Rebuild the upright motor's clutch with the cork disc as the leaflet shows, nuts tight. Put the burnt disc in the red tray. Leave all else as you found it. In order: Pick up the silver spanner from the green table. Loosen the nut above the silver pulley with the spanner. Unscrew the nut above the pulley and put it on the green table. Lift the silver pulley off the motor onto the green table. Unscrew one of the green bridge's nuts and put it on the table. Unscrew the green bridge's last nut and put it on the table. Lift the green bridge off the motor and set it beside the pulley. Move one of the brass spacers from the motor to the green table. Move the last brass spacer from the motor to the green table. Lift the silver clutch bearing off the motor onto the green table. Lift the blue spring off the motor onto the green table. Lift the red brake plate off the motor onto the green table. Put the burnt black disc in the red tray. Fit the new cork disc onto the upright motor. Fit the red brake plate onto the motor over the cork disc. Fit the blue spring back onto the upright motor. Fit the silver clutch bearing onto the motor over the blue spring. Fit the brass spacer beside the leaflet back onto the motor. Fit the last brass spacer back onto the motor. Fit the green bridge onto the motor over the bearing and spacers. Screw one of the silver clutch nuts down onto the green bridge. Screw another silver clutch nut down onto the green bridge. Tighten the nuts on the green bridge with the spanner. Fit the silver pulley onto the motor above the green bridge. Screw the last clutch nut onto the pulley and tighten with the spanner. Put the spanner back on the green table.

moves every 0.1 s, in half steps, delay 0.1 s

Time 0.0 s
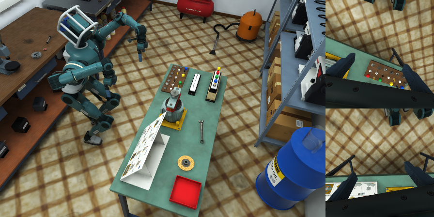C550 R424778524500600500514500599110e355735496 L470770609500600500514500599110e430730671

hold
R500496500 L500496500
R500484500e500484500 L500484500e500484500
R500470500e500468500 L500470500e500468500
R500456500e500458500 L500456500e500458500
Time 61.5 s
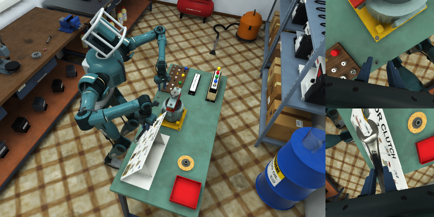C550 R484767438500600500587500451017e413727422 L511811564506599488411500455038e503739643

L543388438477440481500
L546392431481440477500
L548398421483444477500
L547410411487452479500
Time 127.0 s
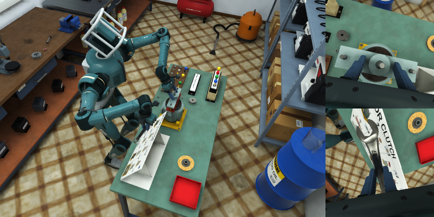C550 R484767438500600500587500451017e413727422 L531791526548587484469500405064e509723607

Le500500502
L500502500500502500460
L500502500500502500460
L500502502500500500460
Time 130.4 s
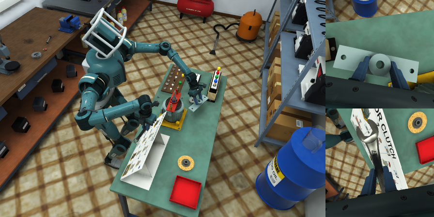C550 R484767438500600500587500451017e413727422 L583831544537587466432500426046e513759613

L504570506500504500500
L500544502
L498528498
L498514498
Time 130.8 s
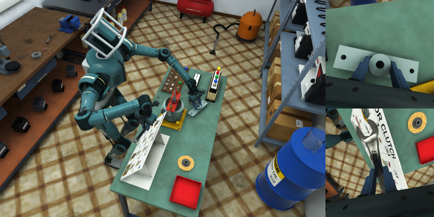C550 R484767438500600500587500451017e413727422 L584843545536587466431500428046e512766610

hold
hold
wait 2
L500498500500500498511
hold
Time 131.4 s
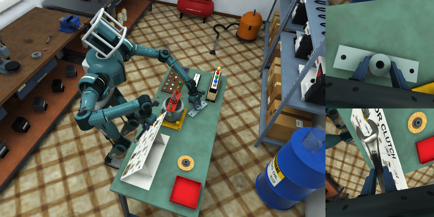C550 R484767438500600500587500451017e413727422 L584844545536587466431500428046e512767610

L500500500500500500500
hold
L498492500
L498472500
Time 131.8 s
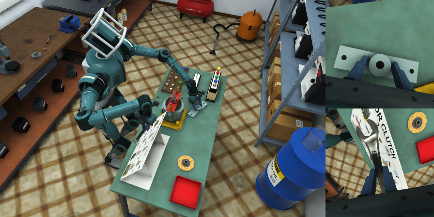C550 R484767438500600500587500451017e413727422 L584844545536587466431500428057e512767609

L494440500500498500500
L482410497500492500500
L470388494500488500500
L462380494500488502500
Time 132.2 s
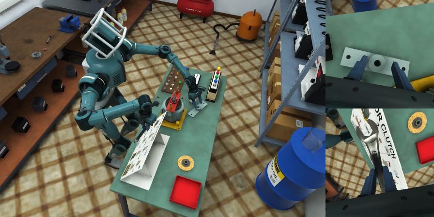C550 R484767438500600500587500451017e413727422 L582832545537586466433500426057e513759614

L456378494500486502481e492418537
L448382495500484502500
L438388495500484500500
L426396498500482500500
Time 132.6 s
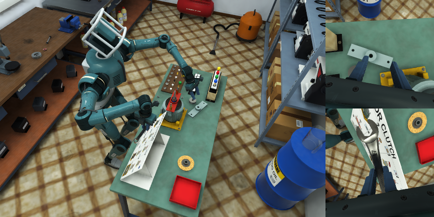C550 R484767438500600500587500451017e413728422 L572806543541586470441500419047e512742622

L412406501500478502500
L400418504500474502500
L396446508502474502500e483450511
L394480512502472502500e486462505
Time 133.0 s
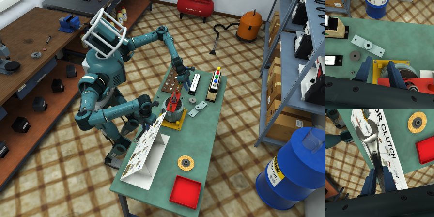C550 R484767438500600500587500451017e413727422 L554786544545586476454500411038e508730628

L418514511500478502500e494482500
L462540506
L490546501
L498540500502500502500
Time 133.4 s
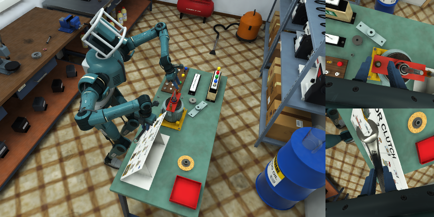C550 R484767438500600500587500451017e413727422 L538786546548586483468499405038e506726629

L500522498
L500510500
hold
hold
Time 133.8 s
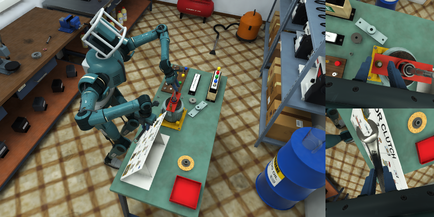C550 R484767438500600500587500451017e413727422 L538792545547587484468500405038e507728628

hold
L498516500
L498534500
L498538500
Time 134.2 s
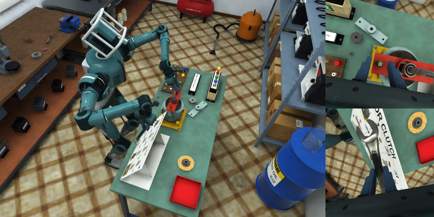C550 R484767438500600500587500451017e413727422 L538796546547587484468500405038e508730627

L500530500
L500518500
hold
hold
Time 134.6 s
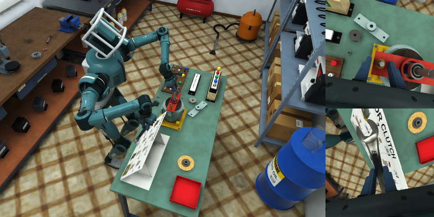C550 R484767438500600500587500451017e413727422 L538800546547587484468500405038e509732627

L500500500500500500462
hold
hold
hold
hold
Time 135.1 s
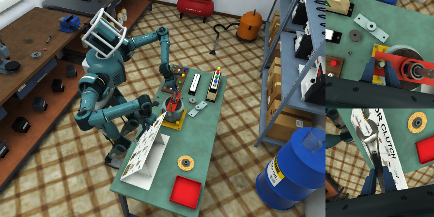C550 R484767438500600500587500451017e413727422 L538800546547587484468500405020e509732627

hold
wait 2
L500480500
L500460500
L500442498e490470507
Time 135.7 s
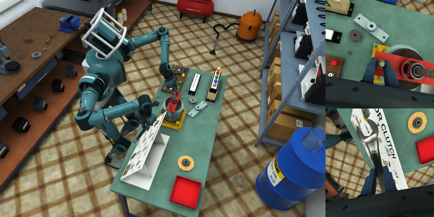C550 R484767438500600500587500451017e413727422 L538799546547587484468500405019e508732627

L500436500e488466505
L500430500e486466507
L492432496500506500500
L453450485500540500500
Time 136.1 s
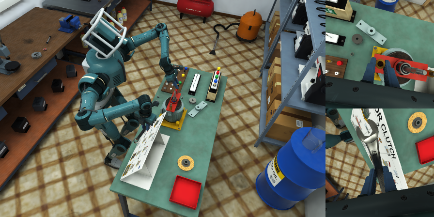C550 R484767438500600500587500451017e413728422 L537783546547587484467500406019e505724629

L412474475498574500500
L394518472498574500500
L394560474500558500500e506524508
L402590475500542502500e515530487
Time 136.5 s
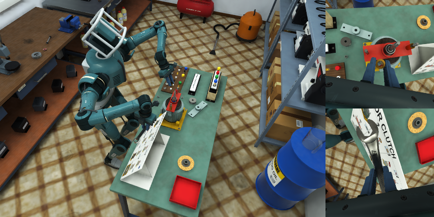C550 R484767439500600500587500451017e413728422 L522780541538586466433500426019e504725634

L413600477500532502500e522538471
L429608478500526502500e528554462
L441616477500524500500e530568458
L453620477498520500500e526576457
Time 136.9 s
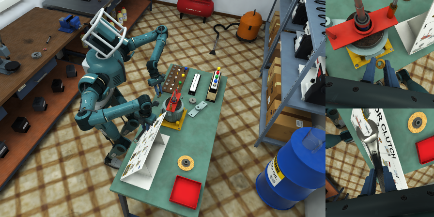C550 R484767438500600500587500451017e413727422 L504801536527587458416500446019e508734629

L461620476500518500500e520586455
Re500502500 L469620478500516500500e512586459
L477612479500514500500e506578464
L485586485500510500500e501560474
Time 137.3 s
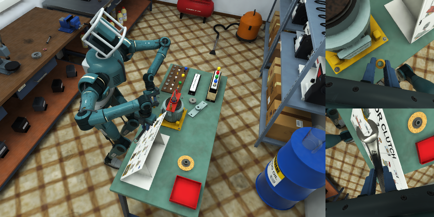C550 R484767438500600500587500451017e413727422 L495827531521587455409500458019e512751619

L489564491500508500500e497546482
L496542494e498530492
L500530500e498520498
L500516502
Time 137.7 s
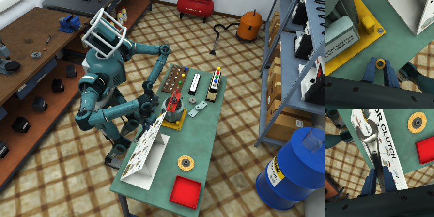C550 R484767438500600500587500451017e413728422 L493842528518587453407500464019e512762615

L500504500
hold
hold
L500500500500500500511
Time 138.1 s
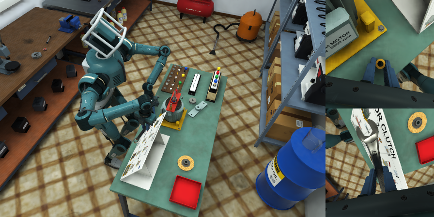C550 R484767438500600500587500451017e413728422 L493844528518587454407500463019e512763615

hold
hold
hold
L500496500
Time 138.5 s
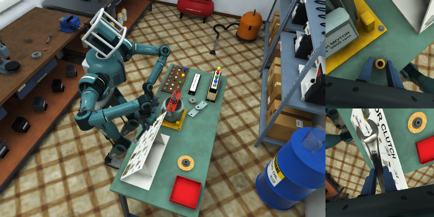C550 R484767438500600500587500451017e413728422 L493844528518587454407500463030e512763614

L502480500
L502458500500498500500
L502426496500490500500e506454502
L503398490500480500500e505442490
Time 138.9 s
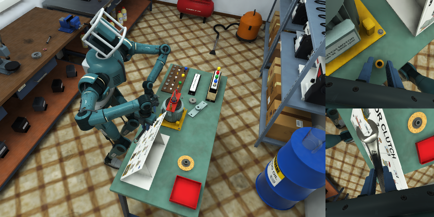C550 R484767438500600500587500451017e413728422 L493838528519587454407500462030e512761615

L509382483500472500500e507432484
L515382481500468500508e503428478
L527384478500466500500e499426476
L541388474500464498500
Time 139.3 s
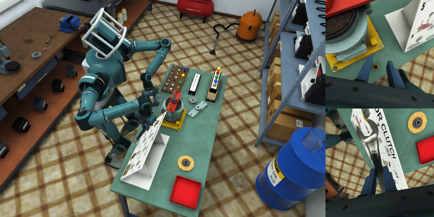C550 R484767438500600500587500451017e413728422 L495813525528587458417499444037e513747612

L556398467502462498500
L568406460500460500500
L578416456500458500500
L583428451500456500500e489460443
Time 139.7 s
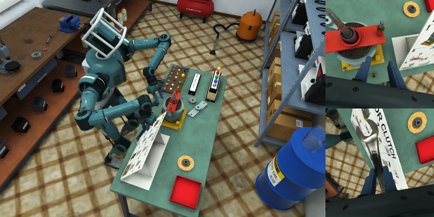C550 R484767438500600500587500451017e413728422 L508791517539587468437500423038e512734606

L583456447500452498500
L573488452500452498500
L544522469500470498500
L517542489
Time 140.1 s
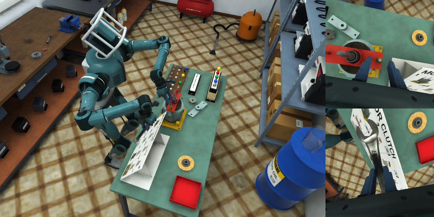C550 R484767438500600500587500451017e413727422 L524784507547587483466500406038e510729592

L504544502
L500532502
L500516500
L498506500
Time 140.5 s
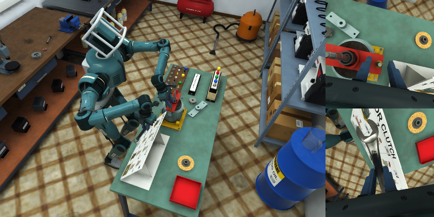C550 R484767438500600500587500451017e413727422 L525792507547587484468500405038e510733589

hold
hold
L500518500
L498534500
